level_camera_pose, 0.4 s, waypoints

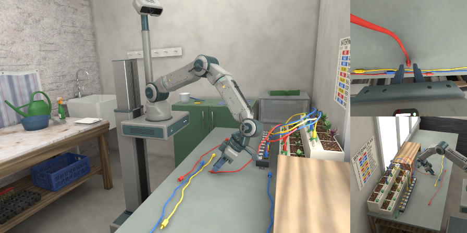R 149 442 889, -58 79 19, -31 0 -95, 24. Base. Camera 472, -1 23 97, 100 6 0
R537611472442579519469500405024 B500500500

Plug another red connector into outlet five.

R537614472443580519469500405024
